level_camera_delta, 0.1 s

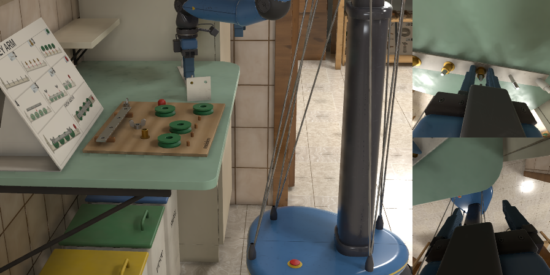R 102 466 2174, 0 100 0, 13 0 99, 94. L -69 576 2029, 0 100 0, -16 0 99, 28. Base. Camera 597, -1 36 93, 100 2 0

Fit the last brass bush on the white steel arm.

R500500500 L500481500500500500500 B500500500
